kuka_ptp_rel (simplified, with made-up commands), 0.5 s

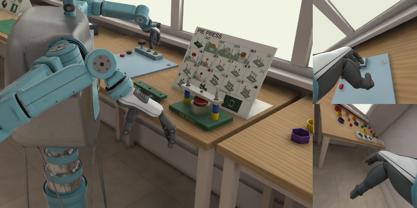R joints 114 128 -78 140 -95 81 -152, 270 -479 222, 0 0 -100, 96 -29 0, 96, tips 15 -12 123, 21 106 124, 4 106 125. L joints 113 90 -112 105 51 -72 85, 453 575 110, 7 -4 -100, -49 -87 0, 22, tips 17 -21 106, 17 -73 107, 6 -44 74. Torso joints 282. Base. Camera 165 -1267 710, 14 89 -44, 99 -15 1

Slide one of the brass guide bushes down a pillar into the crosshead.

L: PTP_REL {A1 -5.35, A2 -2.01, A3 1.06, A4 -25.28, A5 7.61, A6 14.27, A7 -12.32}
L: GRIP(22.8)
